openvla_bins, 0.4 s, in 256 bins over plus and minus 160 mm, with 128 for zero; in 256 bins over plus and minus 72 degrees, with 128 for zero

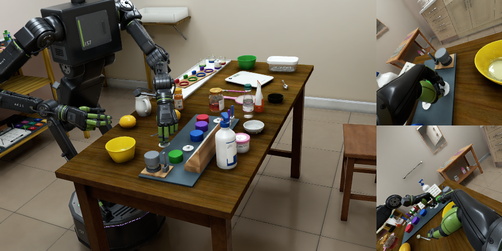R -318 -40 1481, 90 -2 43, 41 39 -83, 84, tips 15 -3 125, 24 95 127, 7 96 126, -10 40 66, -21 39 60. L -92 57 1473, 4 92 39, -12 -39 91, 0, tips 15 -38 124, 24 -56 126, 6 -48 123, -10 -43 56, -22 -42 51. Base. Camera 1514, -9 -89 -45

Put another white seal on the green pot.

128 128 128 128 128 128 222 128 128 128 128 128 128 128 128 128 128 128 128 128 128 128 158 70 173 127 117 122 0 129 127 128 128 129 128 128 128 128 128 128 128 128 128 128 128 128 128
